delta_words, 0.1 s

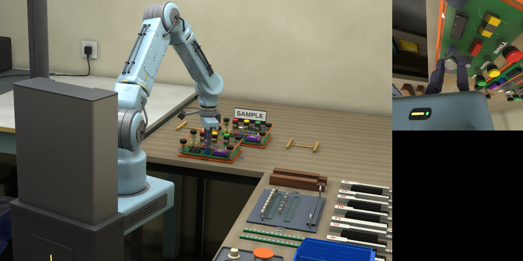R 65 708 2189, 0 100 0, -22 0 98, 24. Base. Camera 775, 1 30 96, 100 -4 0

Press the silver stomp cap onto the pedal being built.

R left 1 down 15 near 1 tipaway 0 close 24 B500500500
